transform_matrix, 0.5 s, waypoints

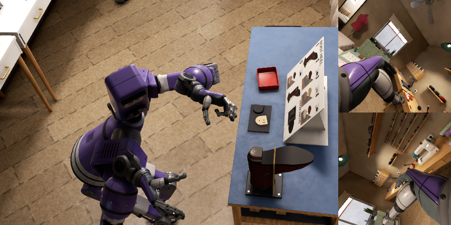R 379 -430 553, 100 0 7, 1 -99 -11, 96, tips 15 -12 123, 21 106 124, 4 106 125, -13 107 122. L 469 -105 496, 21 -97 -11, -97 -20 -10, 67, tips 15 -5 124, 24 -86 126, 6 -88 125, -10 -41 66. Base. Camera 627 -1033 1711, -22 60 -77, 98 13 -17
right matrix: -0.067 0.008 0.998 0.379 -0.109 -0.994 0.000 -0.430 0.992 -0.108 0.068 0.553; gripper: 0.096; thumb: 0.015 -0.012 0.123; index: 0.021 0.106 0.124; middle: 0.004 0.106 0.125; ring: -0.013 0.107 0.122
left matrix: -0.076 -0.975 0.210 0.469 -0.129 -0.199 -0.971 -0.105 0.989 -0.101 -0.110 0.496; gripper: 0.067; thumb: 0.015 -0.005 0.124; index: 0.024 -0.086 0.126; middle: 0.006 -0.088 0.125; ring: -0.010 -0.041 0.066
base: 0.000 0.000 0.000

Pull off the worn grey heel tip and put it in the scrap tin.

right matrix: -0.067 0.008 0.998 0.379 -0.108 -0.994 0.000 -0.430 0.992 -0.108 0.067 0.553
left matrix: -0.142 -0.947 0.288 0.531 -0.650 -0.130 -0.749 -0.082 0.747 -0.293 -0.597 0.427; gripper: 0.059; thumb: 0.015 -0.009 0.124; index: 0.024 -0.084 0.126; middle: 0.007 -0.084 0.125; ring: -0.010 -0.040 0.066
